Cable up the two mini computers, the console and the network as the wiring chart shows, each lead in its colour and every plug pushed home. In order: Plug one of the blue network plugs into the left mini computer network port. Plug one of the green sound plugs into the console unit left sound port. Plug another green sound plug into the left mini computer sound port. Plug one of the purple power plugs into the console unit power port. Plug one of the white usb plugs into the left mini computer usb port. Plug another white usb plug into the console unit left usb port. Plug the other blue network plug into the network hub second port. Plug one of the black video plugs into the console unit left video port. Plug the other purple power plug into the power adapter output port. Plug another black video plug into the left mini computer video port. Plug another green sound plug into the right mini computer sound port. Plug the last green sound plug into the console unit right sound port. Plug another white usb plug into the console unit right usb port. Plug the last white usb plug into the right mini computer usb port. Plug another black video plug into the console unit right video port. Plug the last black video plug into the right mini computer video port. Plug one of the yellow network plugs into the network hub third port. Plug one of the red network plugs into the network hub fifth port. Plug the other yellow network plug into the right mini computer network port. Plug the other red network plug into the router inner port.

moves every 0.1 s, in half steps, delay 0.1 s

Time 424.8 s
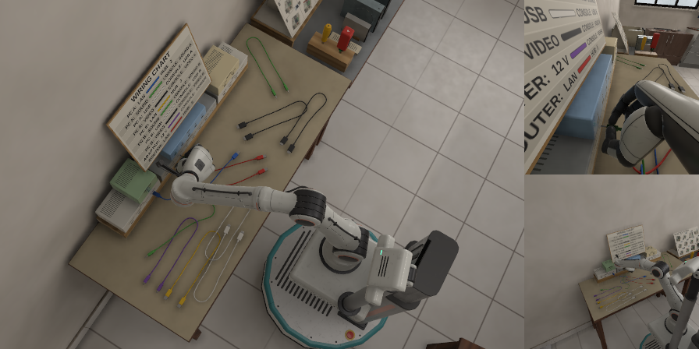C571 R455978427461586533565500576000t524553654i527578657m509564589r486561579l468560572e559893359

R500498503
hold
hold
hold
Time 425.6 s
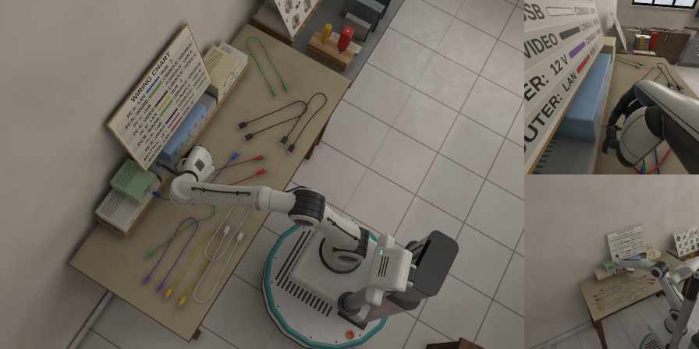C571 R455979428462586533566500575000t524553654i527578657m509564589r486561579l468560572e558894359

R500502503
R501502501t505513494i502487492
R503502506t505515493i502486491
R504502507t505513494i502487492
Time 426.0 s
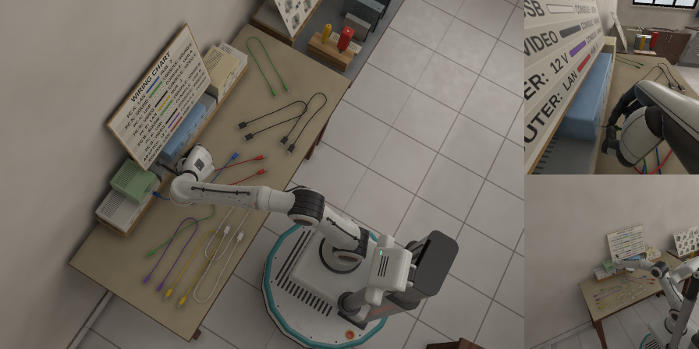C571 R455980428462586533566500575000t525553654i527578657m509564589r486561579l468560572e557894359

R502502504t505515493i502486491
R500500503
R500496503
hold
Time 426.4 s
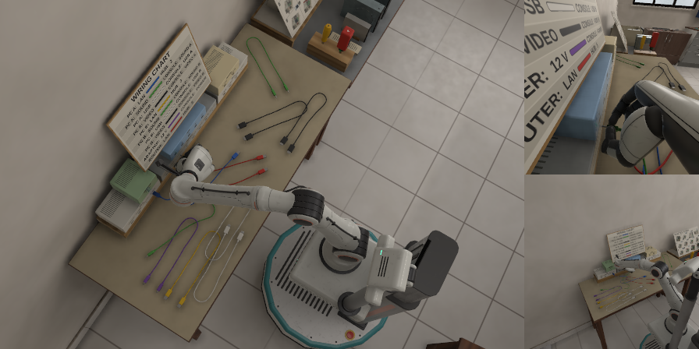C571 R455980428462586533566500575000t525552655i526578657m509564589r486561579l468560572e557894359

hold
R502498504
hold
hold
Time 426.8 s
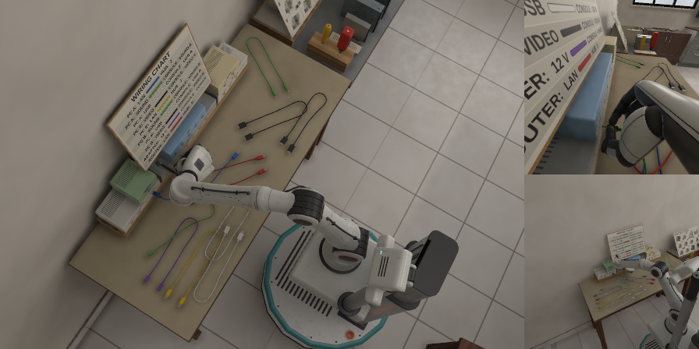C571 R455980428462586533566500575000t525552655i526577657m509564589r486561579l468560572e557894359

hold
hold
R500498506501502501500t504520489i504481488m500499501r500500501l501499501
R495498509t505527485i505476483
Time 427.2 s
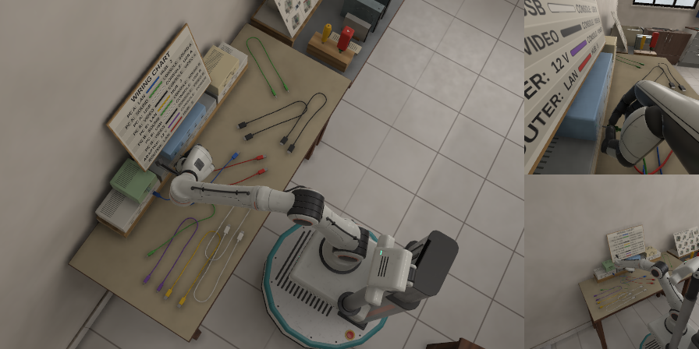C571 R455980428462586533566500575000t525552655i526577657m509564589r486561579l468560572e557894359

R490498510500504503500i506475483
R492498509502506504500t505528484r499500499
R492498509503508503500m500501499
R490500510501508501500
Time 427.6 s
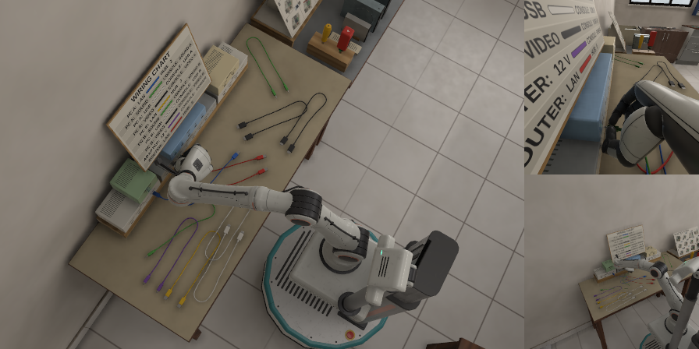C571 R453980429461585536569501573000t524553654i526578657m509564590r486561580l469559573e556895360

R490500510501508501500
R490500510500506503500t505527485i506474482
R490502510499504501500
R490502510500504500500
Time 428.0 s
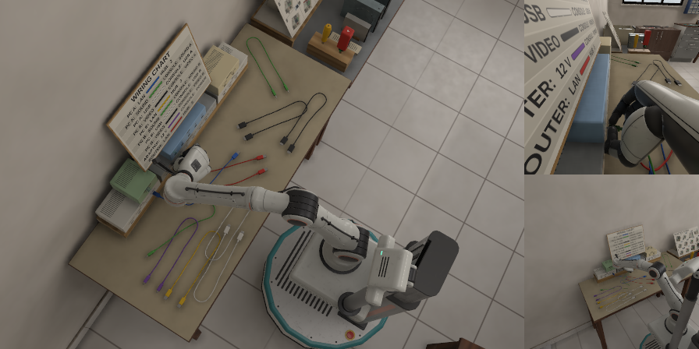C571 R452979430462584538572501569000t521554654i526578658m509564589r485561580l469559573e553897360

R492502509500504500500
R492502509
R490504510500502500500
hold
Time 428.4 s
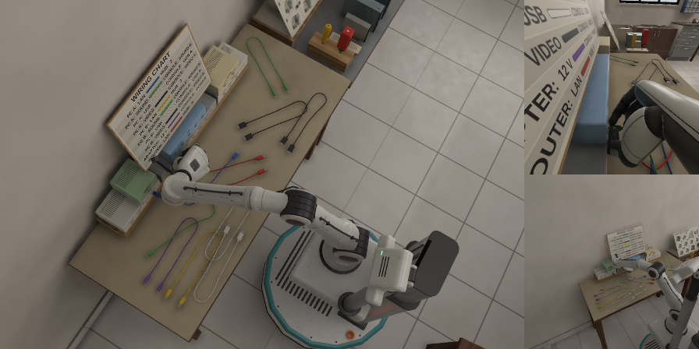C571 R452979430463584539574502567000t519554653i526579658m509564589r485561580l469559573e552898360

hold
hold
R500502503501492499500
R500502506501484499500
R502504504500482497500
